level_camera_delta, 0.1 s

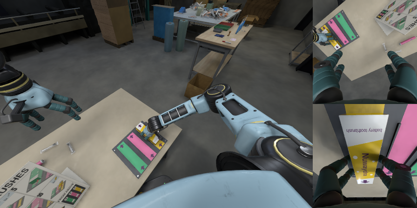R -59 681 306, -25 94 21, -64 0 -77, 52, tips 19 -34 131, 19 34 131, -19 34 131, -19 -34 131. L -335 305 191, 0 100 0, -95 0 -33, 101, tips 19 59 131, 19 -58 131, -19 -59 131, -19 59 131. Base. Head -20 50. Camera 1565, 0 77 64, 100 0 0

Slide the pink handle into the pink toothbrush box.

R500500500500500500506t500497500i500503500m500503500r500497500 L500500500500500500501t500500500i500500500r500500500 B500500500 E501500
